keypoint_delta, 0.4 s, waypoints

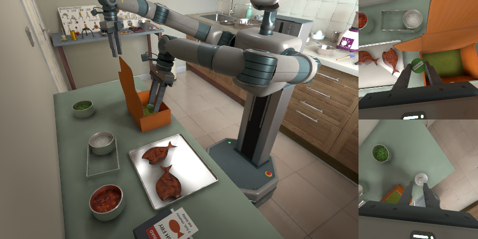R -333 363 1087, 0 100 0, 36 0 93, 34. L -114 478 746, -30 94 -16, -48 0 88, 48. Base. Camera 1477, 0 60 80, 100 0 0

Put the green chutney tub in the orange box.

R500500500498500495501500504 L410520641501499497497500505 B500500500
